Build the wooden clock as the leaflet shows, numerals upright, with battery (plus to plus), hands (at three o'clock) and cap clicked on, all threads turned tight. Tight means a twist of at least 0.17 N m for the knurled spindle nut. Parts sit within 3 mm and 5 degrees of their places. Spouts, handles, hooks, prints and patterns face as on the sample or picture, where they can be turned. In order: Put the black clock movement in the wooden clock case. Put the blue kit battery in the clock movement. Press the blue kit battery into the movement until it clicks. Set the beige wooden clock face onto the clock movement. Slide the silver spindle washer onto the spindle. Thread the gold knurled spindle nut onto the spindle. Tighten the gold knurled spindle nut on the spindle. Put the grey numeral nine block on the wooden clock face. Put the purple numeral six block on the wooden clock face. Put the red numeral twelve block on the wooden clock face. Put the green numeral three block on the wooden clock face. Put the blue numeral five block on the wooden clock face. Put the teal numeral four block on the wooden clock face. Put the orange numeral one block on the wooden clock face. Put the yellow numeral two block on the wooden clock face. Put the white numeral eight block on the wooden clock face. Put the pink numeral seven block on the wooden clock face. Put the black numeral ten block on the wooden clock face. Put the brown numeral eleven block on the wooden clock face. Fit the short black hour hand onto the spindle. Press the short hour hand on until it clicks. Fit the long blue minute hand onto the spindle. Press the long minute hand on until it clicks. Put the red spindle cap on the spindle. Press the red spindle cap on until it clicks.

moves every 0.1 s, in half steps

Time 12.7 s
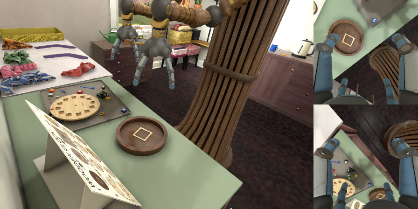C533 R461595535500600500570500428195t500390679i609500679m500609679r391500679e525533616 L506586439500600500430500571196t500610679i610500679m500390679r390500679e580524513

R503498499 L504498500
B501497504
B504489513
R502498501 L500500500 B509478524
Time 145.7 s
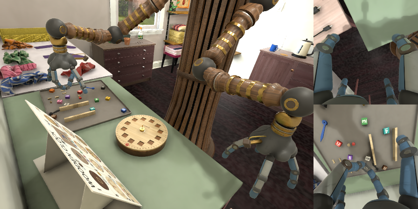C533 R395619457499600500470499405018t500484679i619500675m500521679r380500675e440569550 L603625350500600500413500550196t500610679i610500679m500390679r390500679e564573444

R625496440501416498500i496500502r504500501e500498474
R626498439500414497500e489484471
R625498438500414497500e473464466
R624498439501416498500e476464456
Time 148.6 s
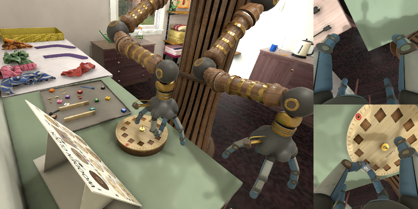C533 R516632395500600500550500586018t500484679i615500677m500521679r384500676e458550482 L603626349500600500413500550196t500610679i610500679m500390679r390500679e564573445

hold
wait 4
R500500500500498500500
R501504498
R501510498500498500500
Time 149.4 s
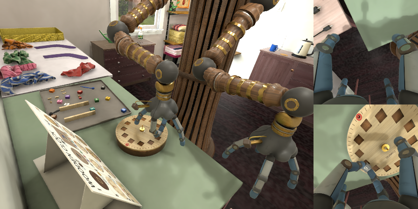C533 R515632395500600500550500587018t500484679i615500677m500521679r384500676e458550481 L603626349500600500413500550196t500610679i610500679m500390679r390500679e564573445

R500514500
R500514503
R500514503
R500510503
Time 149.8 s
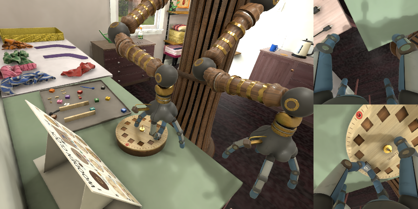C533 R515636395500600500549500587018t500484679i615500677m500521679r384500676e459552481 L603626349500600500413500550196t500610679i610500679m500390679r390500679e564573445

R500506503
hold
hold
R502500501t500506497m501491496
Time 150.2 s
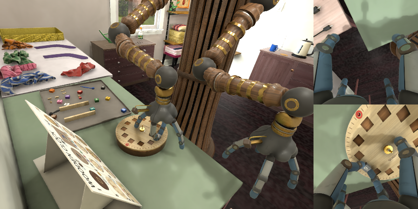C533 R515637395500600500549500587017t500484679i615500677m499521679r384500676e459552482 L603626349500600500413500550196t500610679i610500679m500390679r390500679e564573445

R502502501t500502499m500497499
R500500503t500499500m500501500
Rt500498500m500501500
R500498503t500498500m500502500
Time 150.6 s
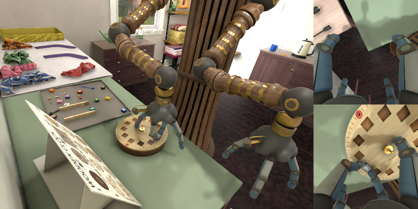C533 R515637395500600500549500587020t500483679i615500677m500523679r384500676e459552482 L603626349500600500413500550196t500610679i610500679m500390679r390500679e564573445

R500494503t500497500m500502500
Rt500496500i502500499m500503500r498500499
Rt500495500i510500495r490500495
Ri517500491m500500499r481500489
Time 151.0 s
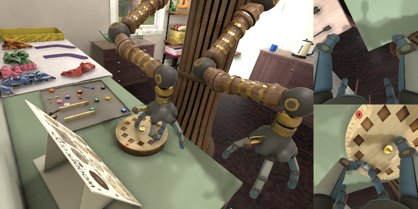C533 R515636395500600500549500587027t500478679i618500676m500525679r382500675e459552482 L603626349500600500413500550196t500610679i610500679m500390679r390500679e564573445

Ri517500490m500499500r482500490
Rt500497500i516500489m500501500r486500491
R499492502t500491500i514500489m500508500r490500493
R495484504500502500500t500486500i511500491m500513500r490500493
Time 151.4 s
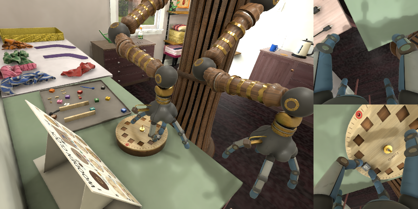C533 R515636395500600500549500587034t500473679i638500664m500527679r362500664e459552482 L603626349500600500413500550196t500610679i610500679m500390679r390500679e564573445

R482472514500508500500
R463464525500518500500i504500497
R436470539500530500500r498500498
R414482555500542500500e448510566
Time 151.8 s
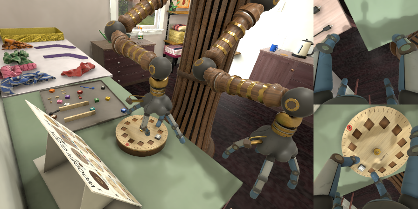C533 R507630400500600500561500579056t500462679i646500657m500538679r355500658e452552489 L603626349500600500413500550196t500610679i610500679m500390679r390500679e564573445

R401492562500548500500e447514581
R393498566502552501500e454520588
R392500568503552500500e460520590
R392500568503552500500e467518591
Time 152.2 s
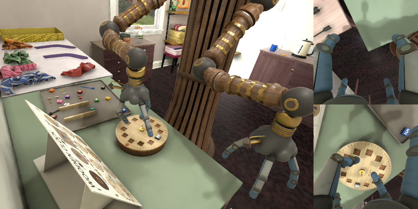C533 R483629414500600499587500550056t500462679i646500657m500538679r354500657e441556510 L603626350500600500413500550196t500610679i610500679m500390679r390500679e564573445

R393500566502554501500e474518589
R393500566502552501500e479516585
R392500568502552501500e484514582
R393498566502552501500e488510577
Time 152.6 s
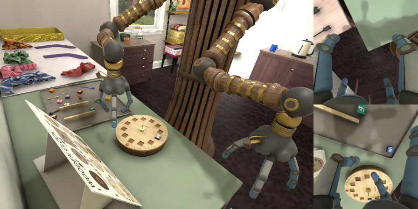C533 R459629429500600499599500511056t500462679i646500657m500538679r354500657e436560531 L603625350500600500413500550196t500610679i610500679m500390679r390500679e564573445

R393498566502552501500e492508572
R393498566502552501500e496508568
R396498566502552501500e499508560
R394498564502552501500e501504554
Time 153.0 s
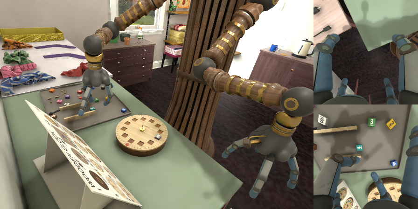C533 R434629444500600500595500470056t500462679i646500657m500538679r354500657e435563548 L603625350500600500413500550196t500610679i610500679m500390679r390500679e564573444

R393500566502552501500e502502550
R393500566502552501500e502502542
R396506566502552501500e503502535
R396512566502552501500e502502530
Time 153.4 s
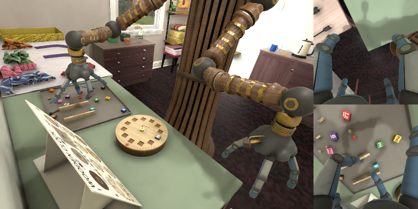C533 R410630459501600500575500434056t500462679i646500657m500538679r354500657e436563560 L603625350500600500413500550196t500610679i610500679m500390679r390500679e564573444

R397518564500552503500e503502522
R399522561500550503500e503500515
R413522554500542503500e499498507
R434518542500534503500
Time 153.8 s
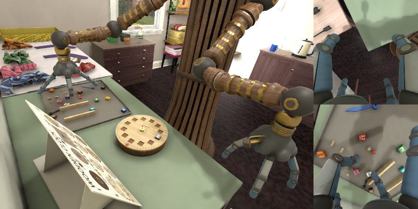C533 R387635472501600500545500411056t500462679i646500657m500538679r354500657e436564565 L603625350500600500413500550196t500610679i610500679m500390679r390500679e564573444

R460510525500520503500
R483502512500508503500
hold
R502498501500500500500
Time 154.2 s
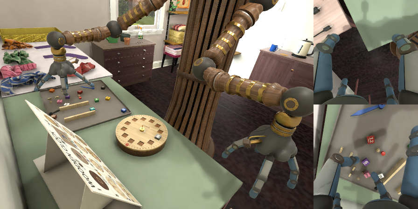C533 R381637476500600500536500407056t500462679i646500657m500538679r354500657e436564565 L603625350500600500413500550196t500610679i610500679m500390679r390500679e564573444

R503498500500500500500
hold
hold
hold
hold
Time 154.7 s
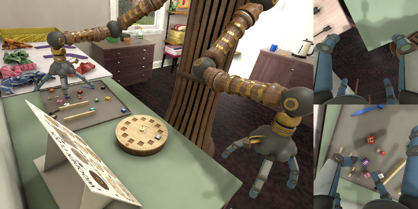C533 R381637476500600500536500407056t500462679i646500657m500538679r354500657e436564565 L603625350500600500413500550196t500610679i610500679m500390679r390500679e564573444

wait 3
R504496501
R506496499
hold
hold
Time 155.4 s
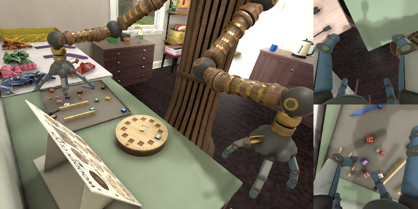C533 R382637476500600500536500407056t500462679i646500657m500538679r354500657e436564565 L603625350500600500413500550196t500610679i610500679m500390679r390500679e564573444

hold
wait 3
R500502503500512500500t500505500m500495500
R500510503500522500500
R503518502500520500500t500505500m500495500
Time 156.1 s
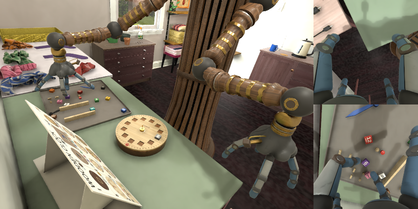C533 R381639476501600500526500403048t500466679i646500657m500534679r354500657e437565564 L603625350500600500413500550196t500610679i610500679m500390679r390500679e564573444

R503524502499514502500t500505500m500495500
R502524501t500505500m500495500
R502522501500502500500t500505500m500495500
R502516501t500505500m500495500
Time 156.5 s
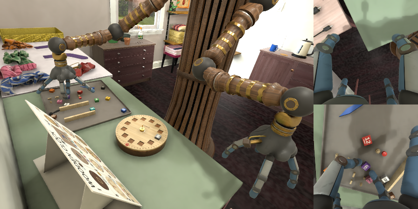C533 R381644476501600500521500402037t500472679i646500657m500529679r354500657e439568563 L603625350500600500413500550196t500610679i610500679m500390679r390500679e564573444

R503510500t500505500m500495500
Rt500505500m500495500
Rt500505500m500494500
Rt500505500m500494500
